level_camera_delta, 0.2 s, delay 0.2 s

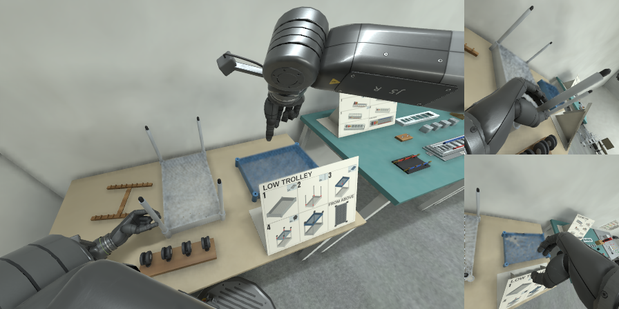R 100 256 347, 0 100 0, 33 0 95, 44, tips 15 17 124, 24 77 125, 6 76 125, -10 40 66, -21 39 60. L -270 576 247, 100 -1 6, 6 -4 -100, 12, tips 15 -33 125, 24 -60 126, 6 -61 125, -10 -40 63, -21 -40 55. Base. Head 19 45. Camera 724, 0 71 70, 100 0 0

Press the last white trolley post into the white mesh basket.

R500500499t500500500i500500500m500500500r500500500l500500500 L500527500500500500488t505461480i496520491m499518490r500499497l500500500 B500500500
